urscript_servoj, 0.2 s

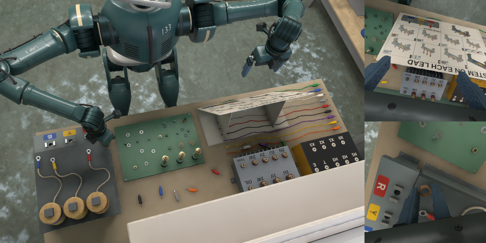R joints 116 56 -124 123 -85 72 -67, 375 -234 927, 0 1 -100, 78 62 0, 20. L joints 146 71 -109 110 -60 116 -138, 330 349 1181, 0 0 -100, 0 100 0, 110. Torso joints 380. Base. Camera 763 -141 1987, -35 20 -92, 25 96 11
servoj([2.0192, 0.9824, -2.1670, 2.1477, -1.4751, 1.2561, -1.1678]) # right
rq_move(208) # right
servoj([2.5553, 1.2382, -1.9107, 1.9124, -1.0550, 2.0190, -2.4003]) # left
rq_move(0) # left
set_torso([0.380])
set_base([0.000, 0.000, 0.0000])

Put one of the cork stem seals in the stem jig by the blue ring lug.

servoj([2.0546, 1.1596, -2.1712, 2.1621, -1.4908, 1.3429, -1.1521]) # right
rq_move(222) # right
